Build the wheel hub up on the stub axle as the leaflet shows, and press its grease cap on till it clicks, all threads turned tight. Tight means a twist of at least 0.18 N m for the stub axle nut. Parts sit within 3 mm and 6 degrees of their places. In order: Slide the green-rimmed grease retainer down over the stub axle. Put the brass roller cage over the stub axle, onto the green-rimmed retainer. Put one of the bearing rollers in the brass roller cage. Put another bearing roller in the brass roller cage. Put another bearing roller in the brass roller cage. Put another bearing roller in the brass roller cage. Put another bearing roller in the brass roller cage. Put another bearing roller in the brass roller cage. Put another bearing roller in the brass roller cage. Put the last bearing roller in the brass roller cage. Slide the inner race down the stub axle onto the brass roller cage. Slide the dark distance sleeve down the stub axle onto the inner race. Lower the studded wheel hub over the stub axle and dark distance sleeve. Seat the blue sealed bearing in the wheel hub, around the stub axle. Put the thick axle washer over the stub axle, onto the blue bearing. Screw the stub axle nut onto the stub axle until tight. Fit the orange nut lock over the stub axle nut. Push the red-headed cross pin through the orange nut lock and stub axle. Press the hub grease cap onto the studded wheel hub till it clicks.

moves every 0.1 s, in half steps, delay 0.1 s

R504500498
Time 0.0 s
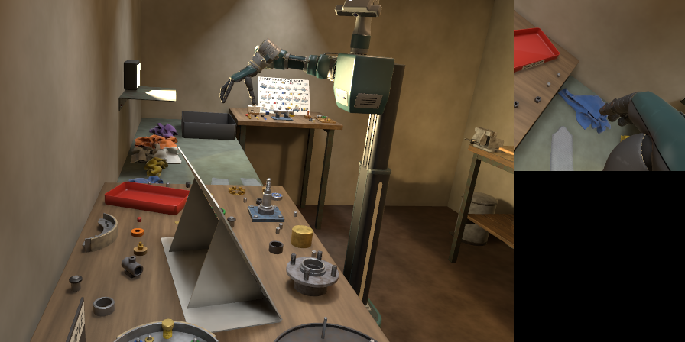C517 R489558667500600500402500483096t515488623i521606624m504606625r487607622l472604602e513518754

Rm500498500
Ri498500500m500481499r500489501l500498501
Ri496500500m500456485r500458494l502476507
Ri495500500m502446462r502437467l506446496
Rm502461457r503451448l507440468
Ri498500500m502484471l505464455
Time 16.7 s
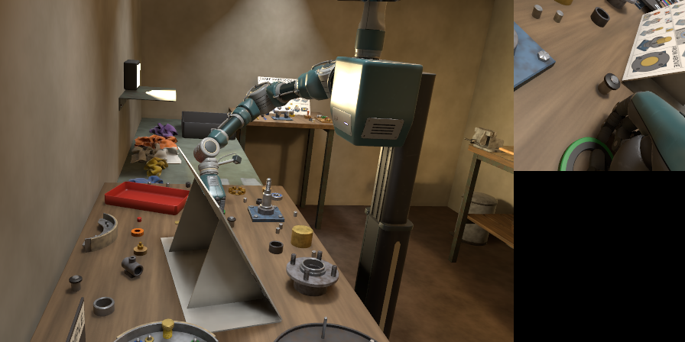C517 R481639569500600500535500406002t518534606i519557607m506544568r490540560l479540554e513550646

R505470498500502500500m500500497r500501498l500501498
R519458498503504497500
R535452495503508492500
R557458494504512485500m500501498r500501499l500501499
R572466494506514480500
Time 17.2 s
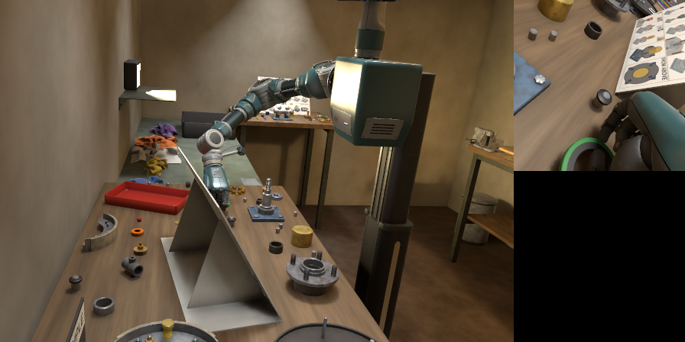C517 R486630569504600501531500405002t518534606i518557607m506544564r490541557l478541552e514546649

R573474496506514480500
R566482495505514482500m500501500r499501499
R551494497502512486500
R536504497502508490500e503496503
R521506497501504493500
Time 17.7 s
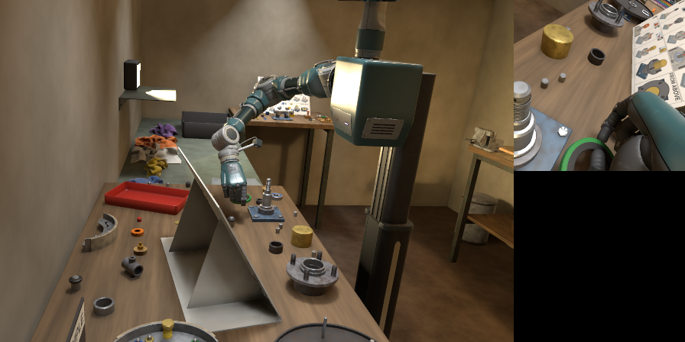C517 R502626568519598504520500402002t518534606i518557607m506545563r490542556l478542551e519544654

hold
hold
hold
R502512499
R502524499
R504530498499500498500
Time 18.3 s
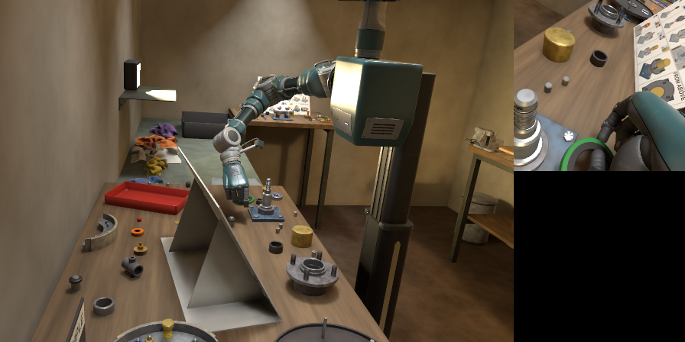C517 R504627568521598504519500402002t518534606i518557607m506545563r490542556l478542551e519544653

R504528500
R503524501497500499500
R502520499497500499500
R502518499
R503516497
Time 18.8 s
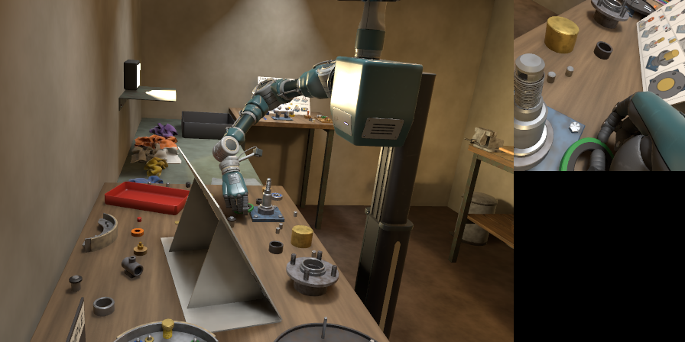C517 R504634568523597503519498402002t518534606i518557607m506545563r490542556l478542551e518547652

R502512499
R502510499t501504498i501496498
Rt500501499i500498499
Rt500499500i500501500
Rt500498500
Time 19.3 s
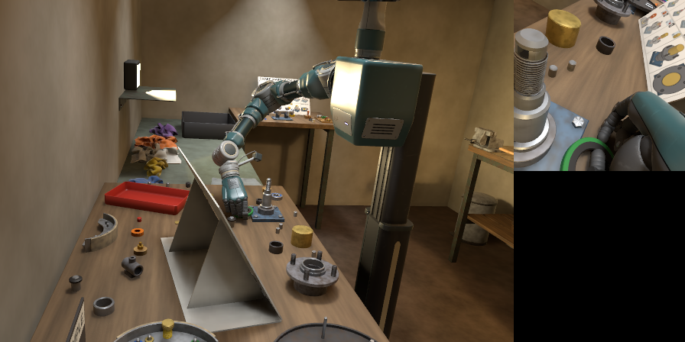C517 R504638568523597502519498402002t518534606i519557608m506545563r490542556l478542551e518549651

Rt500497500i500502500
Rt500497500i500503500
Rt500495501i499507500m500499502r500499501l500499501
Rt500496500m500499505r500497503l500500503
Ri499504500m500500506r500499506l501498505
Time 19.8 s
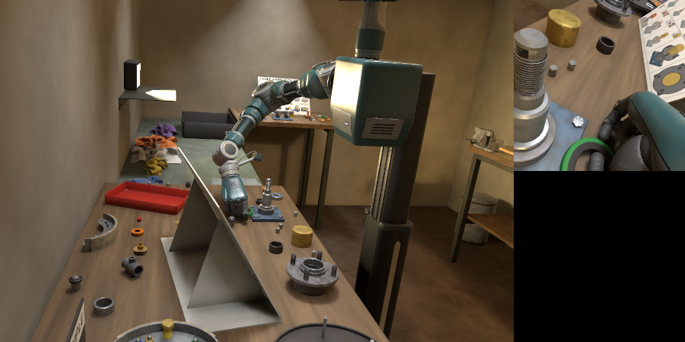C517 R504638568523597502519498402009t518529606i518562608m506545563r490542556l478542551e518549651

Rm500500506r500499505l500499503
R504498498i500501500m500500505l501498503
R504488498m500499504r500500502l501499503
R502476499m500499503r500500502
R496462502500500496500r500500502
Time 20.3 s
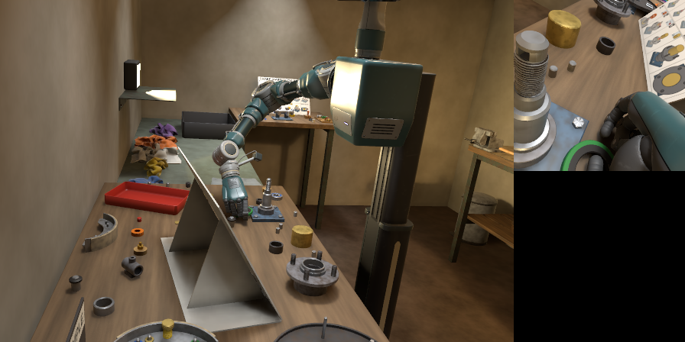C517 R504637568523597502519498402013t518527606i517567608m506544572r490540563l479539557e518549651

R493456508503500492500r500500502l500500501
R481458517504500485500l500500501
R476466524505500478500
R473474523505500478500
R478478519505498482500
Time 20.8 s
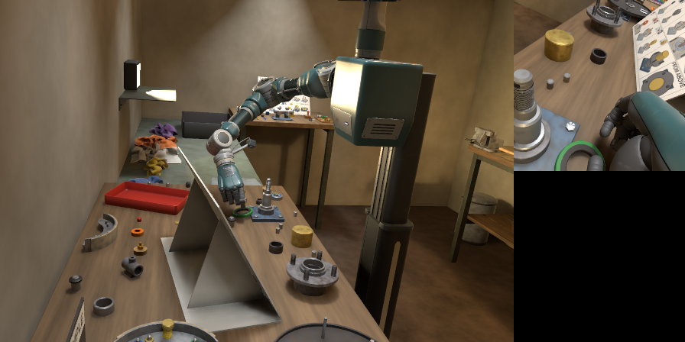C517 R501627572533594505518498402013t518527606i517567608m506543574r490540566l479539559e518545652

R490488511504498489500
R497494503
hold
hold
hold
hold
